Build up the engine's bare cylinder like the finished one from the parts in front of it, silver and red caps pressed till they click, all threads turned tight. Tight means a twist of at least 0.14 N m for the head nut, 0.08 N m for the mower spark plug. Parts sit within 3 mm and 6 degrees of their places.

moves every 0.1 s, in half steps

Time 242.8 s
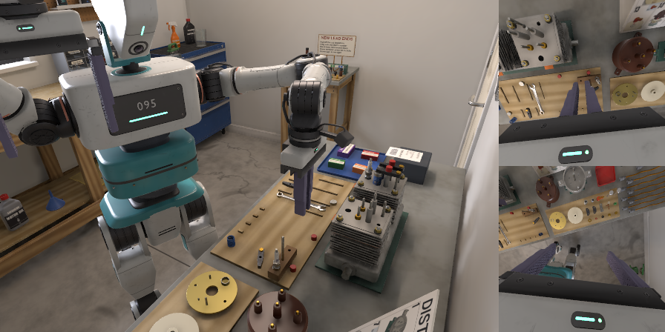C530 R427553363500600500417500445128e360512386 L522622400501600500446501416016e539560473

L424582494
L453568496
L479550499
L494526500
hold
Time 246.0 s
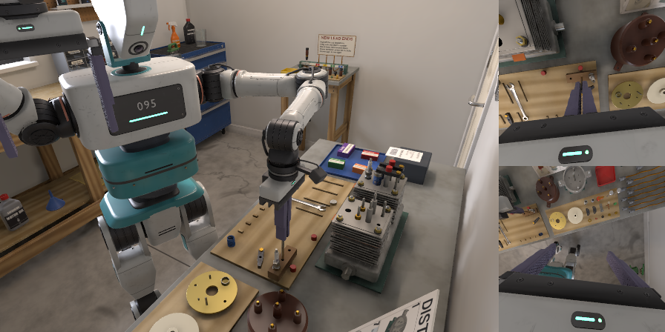C530 R427553363500600500417500445128e360512386 L513637399500600500446500416005e539568469

L518428498e497462501
L535406498
L552396497
L565398498
L576402495
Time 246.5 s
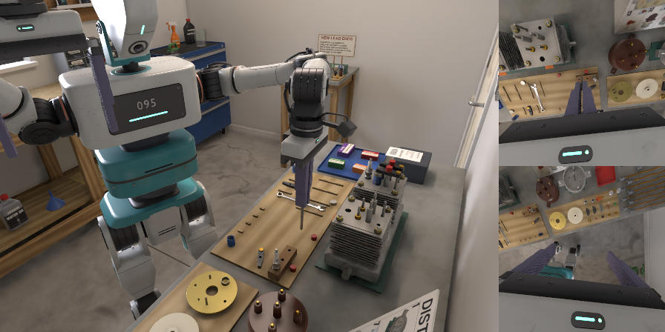C530 R427554363500600500417500445128e360511386 L526611398499600500446500416005e538557471

L584408496
L591416495
L598426495
L602446494
L602466494
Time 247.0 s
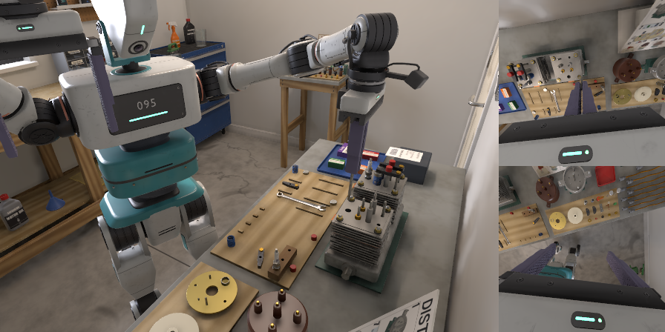C530 R427553363500600500417500445128e360511386 L552592397498600500446499416005e533549466

L591496495
L576526495
L554558496
L537580496
L522578497
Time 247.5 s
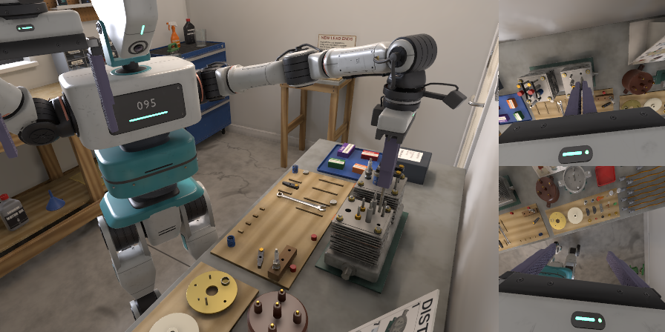C530 R427553363500600500417500445128e360511386 L568604396500600501446500416005e530553458

L509556499
L500530500
hold
hold
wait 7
L502502501
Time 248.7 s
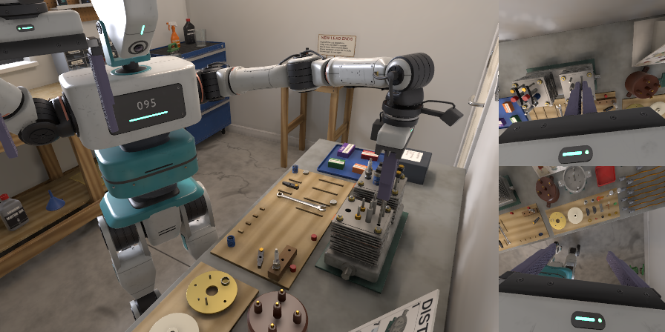C530 R427553363500600500417500445128e360511386 L568609396500600500446500416005e532557460

L503504499
L500508500
L500508500
L500508500
L500508500
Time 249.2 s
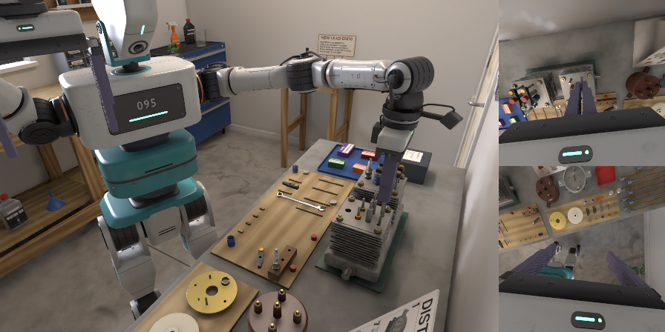C530 R427553363500600500417500445128e360511386 L568611396500600500446500416005e533558460

L500510500
L500510500
L500510500
L500510500
L502510501
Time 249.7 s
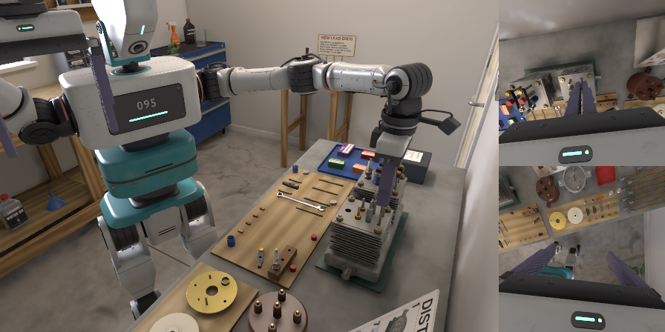C530 R427553363500600500417500445128e360511386 L568614396500600500446500416005e533559461

L500510500
L500510500
L500510500
L500510500
L500510500
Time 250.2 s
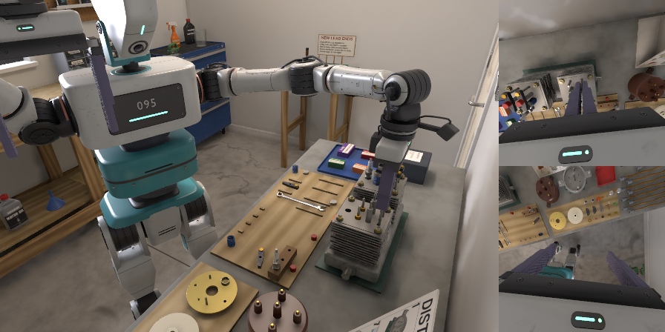C530 R427553363500600500417500445128e360511386 L568617396500600500446500416005e534560462

L500510500
L500510500
L500510500
L500510500
L500510500
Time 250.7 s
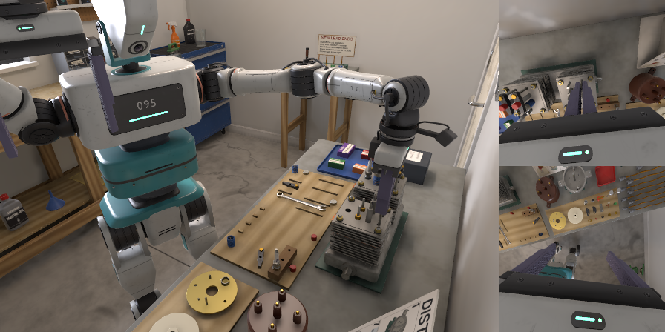C530 R427553363500600500417500445128e360511386 L568619396500600500446500416005e535562462

L500510500
L500510500
L500510500
L500510500
L500510500
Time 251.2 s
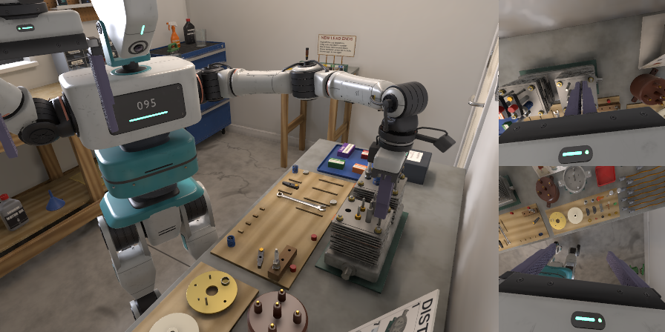C530 R427553363500600500417500445128e360511386 L568622396500600500446500416005e535563462

L500510500
L500510500
L500510500
L500508500
hold
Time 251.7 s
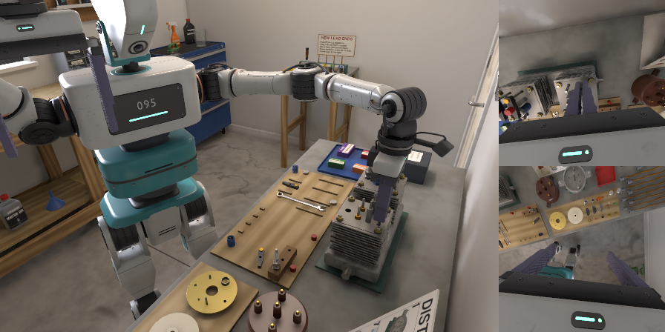C530 R427553363500600500417500445128e360511386 L568624396500600500446500416005e535564463

hold
L500500500
hold
hold
hold
L500500500500500500511
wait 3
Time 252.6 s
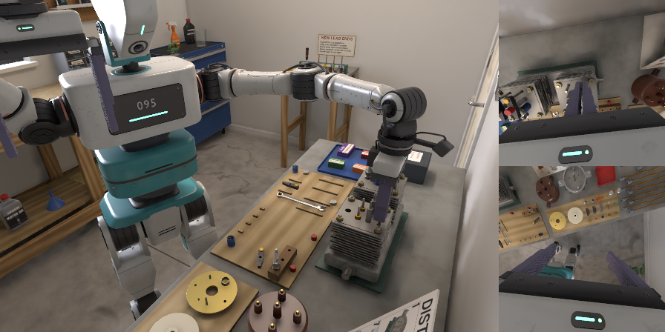C530 R427553363500600500417500445128e360511386 L568624396500600500446500416010e535564463

hold
hold
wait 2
L500478500
L498454499500494500511
L488432498500474500500
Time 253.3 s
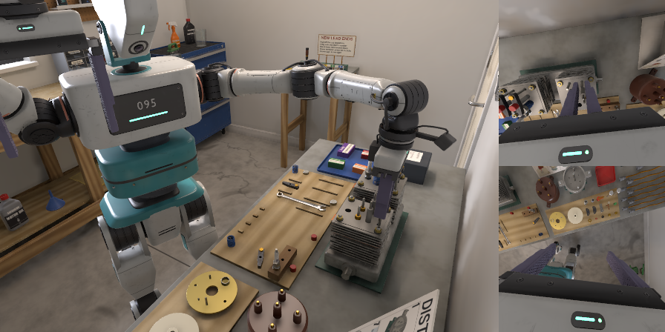C530 R427553363500600500417500445128e360511386 L568620396500600500447500415016e535562462

L473424499500456500500
L448440498500450500500
L425466496500448500500
L400498494500438500500
L384524492500430500500
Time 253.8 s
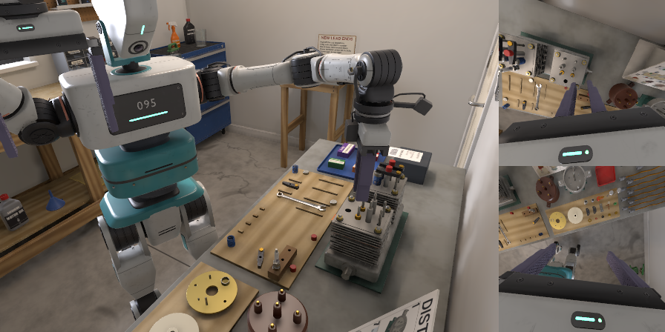C530 R427553363500600500417500445128e360511386 L551607395501600500493500400027e536556467

L380546491499426502500
L386560493501426503500
L390570492501426503500
L395578492499426502500e497522486
L407582494499428502500
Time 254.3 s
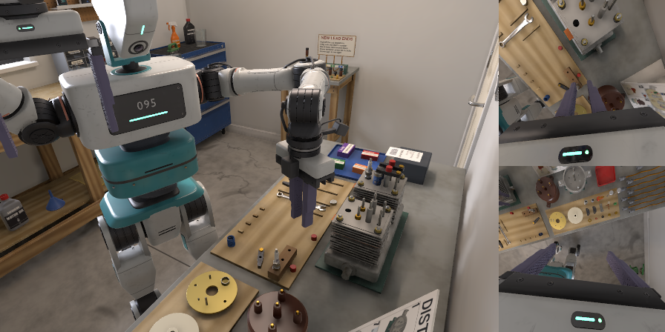C530 R427553363500600500417500445128e360511386 L520624393501600500558499419027e537561466

L423582496499434502500
L452568498499454502500
L479548499499474502500
L494526500499488502500
L498508499
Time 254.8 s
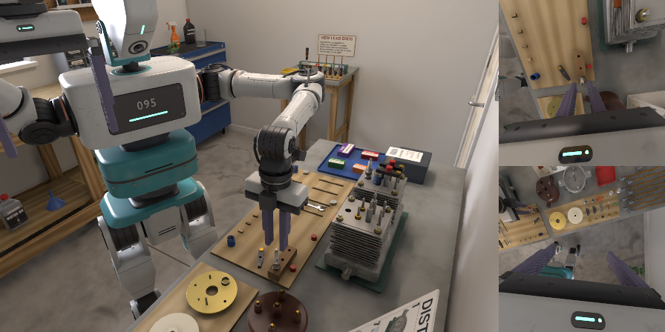C530 R427553363500600500417500445128e360511386 L509639392500600500584500445027e535568462

hold
hold
hold
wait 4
L501514498
L501528498
